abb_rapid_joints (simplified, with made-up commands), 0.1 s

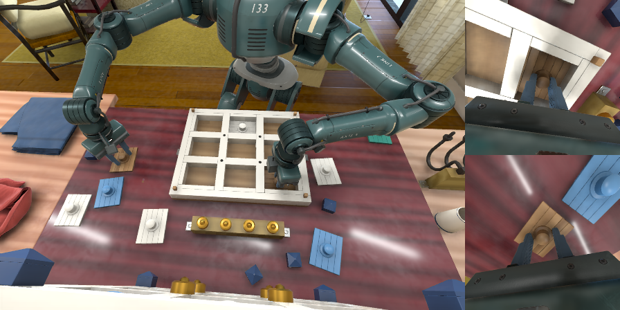R joints 87 20 -97 57 -87 82 -52, 598 -156 22, 0 0 -100, 100 -3 0, 38. L joints 74 70 -80 116 83 -89 -6, 393 315 34, -1 1 -100, 78 62 0, 23. Torso joints 332. Base. Camera 691 362 599, -44 -32 -84, -56 83 -2
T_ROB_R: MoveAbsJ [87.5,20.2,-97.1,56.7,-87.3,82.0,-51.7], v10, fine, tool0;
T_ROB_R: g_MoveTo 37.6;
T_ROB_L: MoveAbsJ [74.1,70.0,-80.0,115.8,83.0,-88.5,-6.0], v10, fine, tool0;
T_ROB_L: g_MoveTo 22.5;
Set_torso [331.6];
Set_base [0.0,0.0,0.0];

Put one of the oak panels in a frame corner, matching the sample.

T_ROB_R: MoveAbsJ [87.5,20.2,-97.1,56.8,-87.4,82.0,-52.2], v10, fine, tool0;
T_ROB_R: g_MoveTo 0.0;
T_ROB_L: g_MoveTo 37.5;
